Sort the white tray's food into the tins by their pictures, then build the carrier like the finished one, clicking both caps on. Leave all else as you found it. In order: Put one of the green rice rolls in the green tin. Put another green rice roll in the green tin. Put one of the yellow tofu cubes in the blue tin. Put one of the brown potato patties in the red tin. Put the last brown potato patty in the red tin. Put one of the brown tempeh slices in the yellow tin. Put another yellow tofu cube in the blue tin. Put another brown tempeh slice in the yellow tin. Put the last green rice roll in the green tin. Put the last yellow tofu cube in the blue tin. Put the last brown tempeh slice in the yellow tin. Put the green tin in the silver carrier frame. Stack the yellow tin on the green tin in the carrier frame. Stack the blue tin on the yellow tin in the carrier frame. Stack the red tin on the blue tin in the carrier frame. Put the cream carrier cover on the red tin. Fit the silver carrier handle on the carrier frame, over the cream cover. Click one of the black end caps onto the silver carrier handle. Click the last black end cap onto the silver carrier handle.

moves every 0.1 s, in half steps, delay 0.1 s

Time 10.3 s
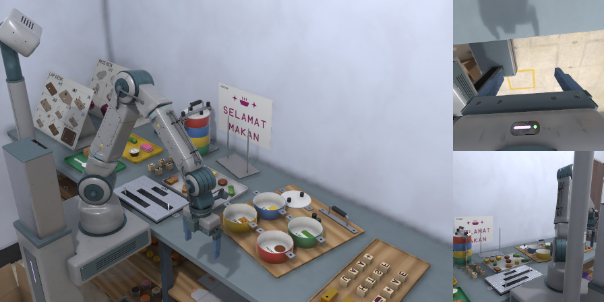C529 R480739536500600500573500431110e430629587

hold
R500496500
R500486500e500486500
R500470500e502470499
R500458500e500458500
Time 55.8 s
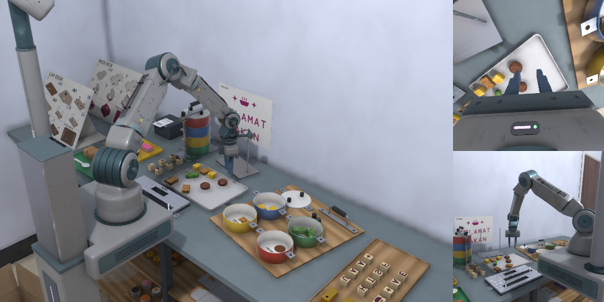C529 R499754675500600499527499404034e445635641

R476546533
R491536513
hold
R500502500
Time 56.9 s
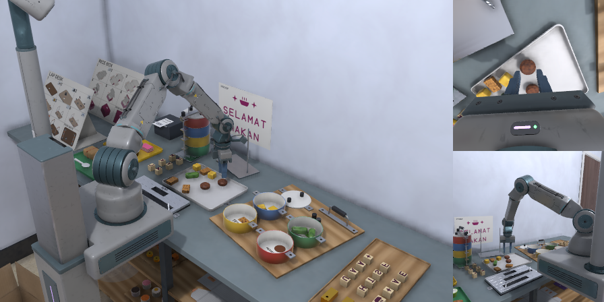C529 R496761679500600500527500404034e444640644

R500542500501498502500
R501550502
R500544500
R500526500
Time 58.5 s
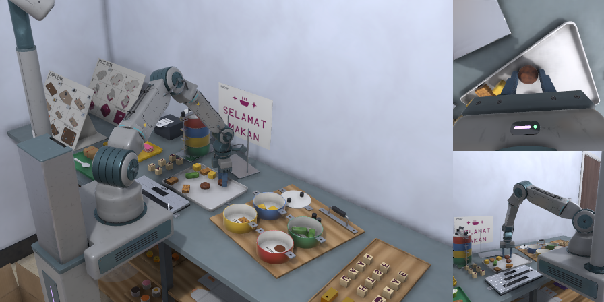C529 R496772680500600500528500404042e448647647

hold
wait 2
R502476499e486486498
R501448497e481468491
R503426488
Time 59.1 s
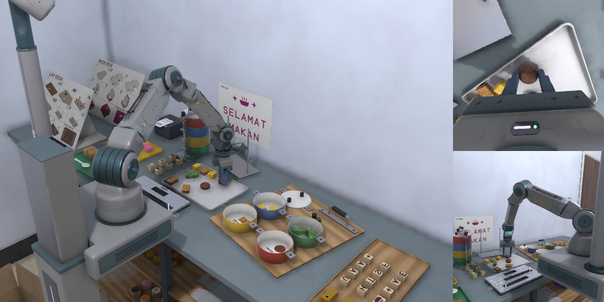C529 R496769680500600500528500404041e447647647

R510418469
R520428444
R528444423
R532462408
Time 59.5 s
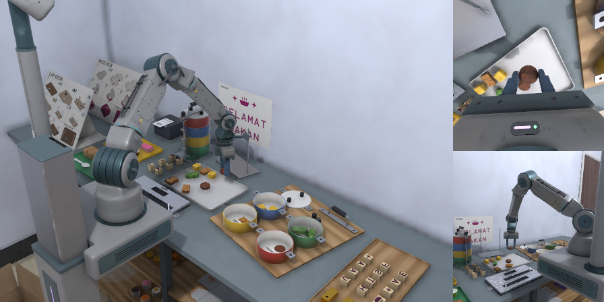C529 R499753671500600500528500404041e444634640

R534476402
R533486401
R535492400
R535496400
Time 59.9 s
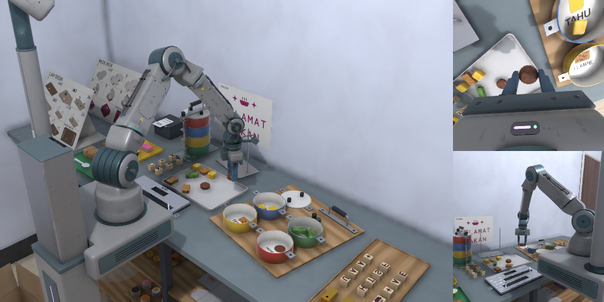C529 R506748650499600500528501404041e451624630

R535500400
R534502398e535488462
R535500400e536488459
R535500400e539490455
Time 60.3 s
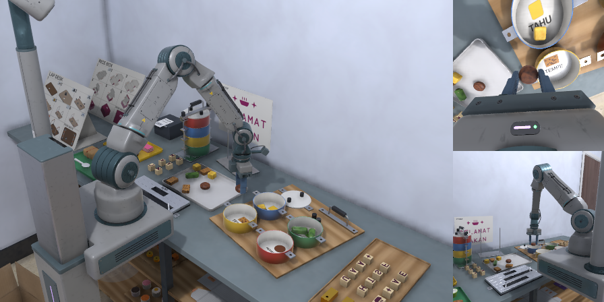C529 R514748628499600500528501404041e459620620

R536500397
R534500398
R535498400
R535500400
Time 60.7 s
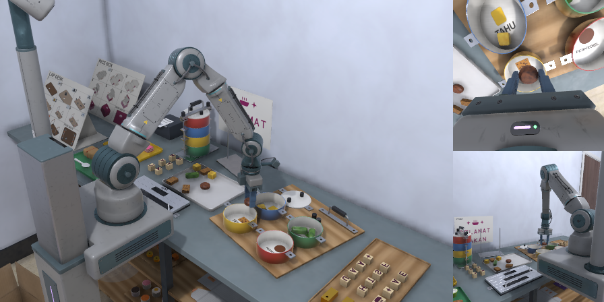C529 R521748606499600500528501404041e468618609

R535502400
R535504400
R533506401
R531512406
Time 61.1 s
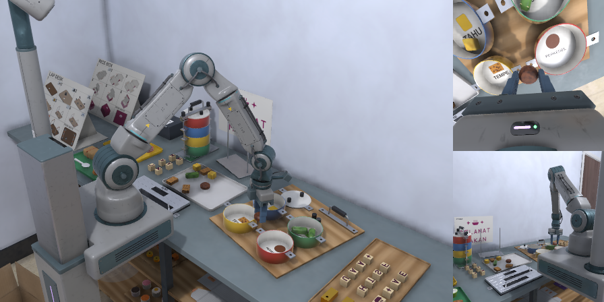C529 R529748584499600501528501404041e477619597

R528518418499500498500
R519524442
R511526466
R506518484
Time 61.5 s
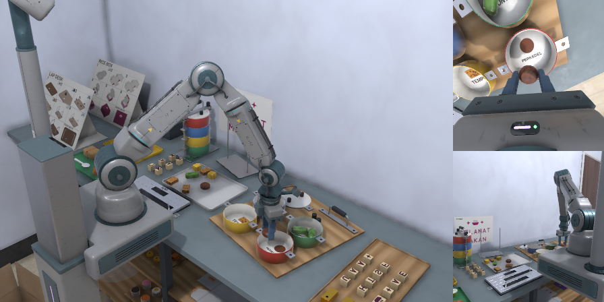C529 R534753568500600500528501404041e486623586

hold
R500500500
hold
hold
hold
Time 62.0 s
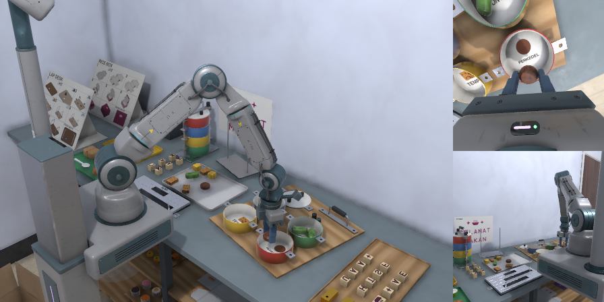C529 R534754568500600500528500404041e486624586

hold
R498516501
R497534499
R497550499
R500556500500502500500
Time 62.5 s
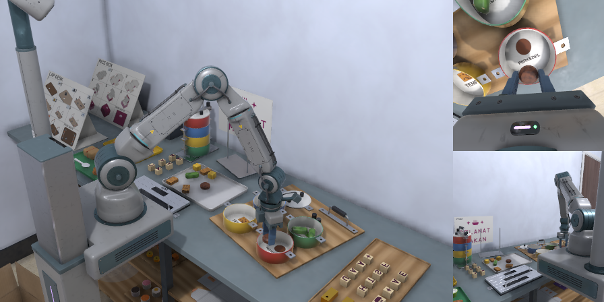C529 R534759568500600500528500404041e490628585

R500550500e525536502
R500536500
R500518500
hold
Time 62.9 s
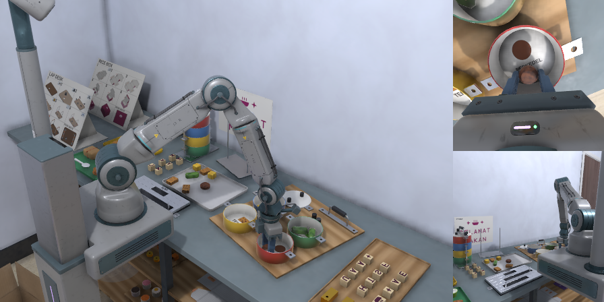C529 R534768568500600500527500404041e493633585

R500500500
hold
R500500500500500500505
hold
hold
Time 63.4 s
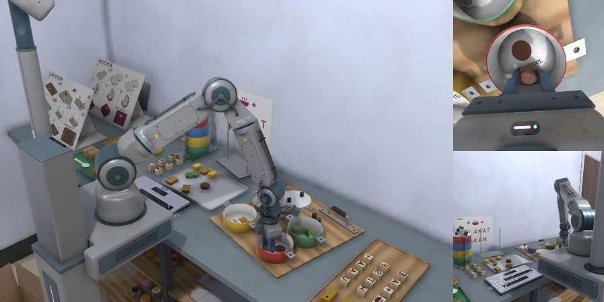C529 R534769568500600500527500404043e494634585

hold
R498496501
R498474501
R498450501
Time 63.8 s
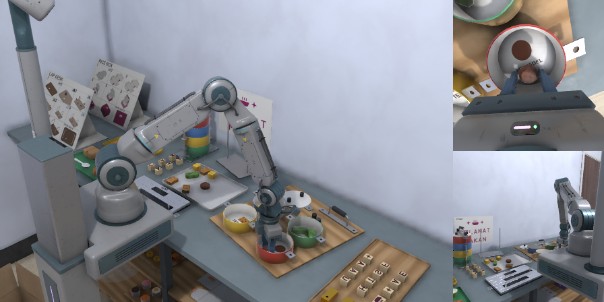C529 R534768568500600500527500404046e494634585

R495428509
R488418521
R474434552
R458462579
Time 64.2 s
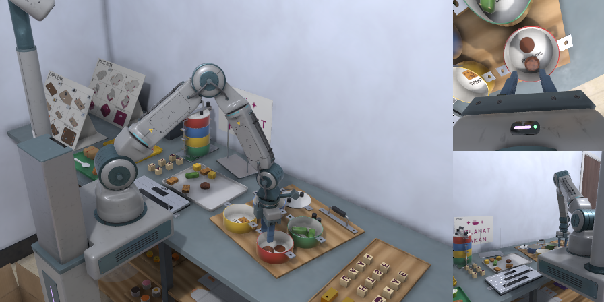C529 R532753571500600500527500404046e485624588

R451482594
R449492594
R449496594
R448500597e455492559
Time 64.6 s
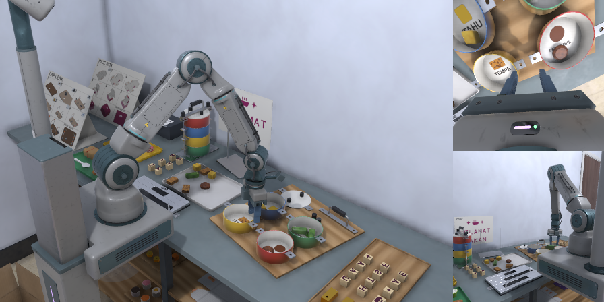C529 R521749591500600500527500404046e474617598

R448500597
R450500596
R449500594
R449500594
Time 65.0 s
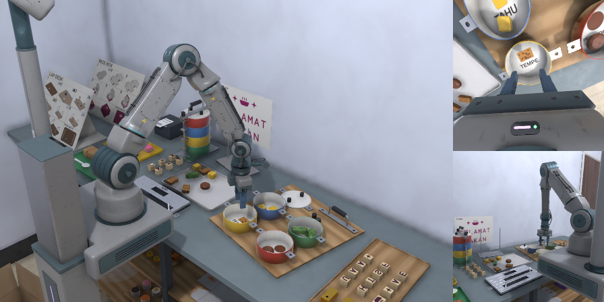C529 R510749612500600500527500404046e464616610

R450500596
R450500596
R447500595
R448500597
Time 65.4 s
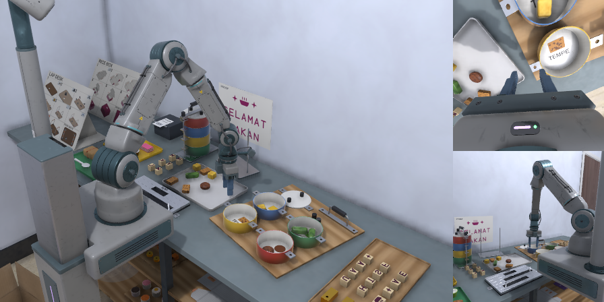C529 R499749633500600500527500404046e453617620

R448502597e446516545
R449506594e448520544
R449510594e451526543
R452518591e458530542
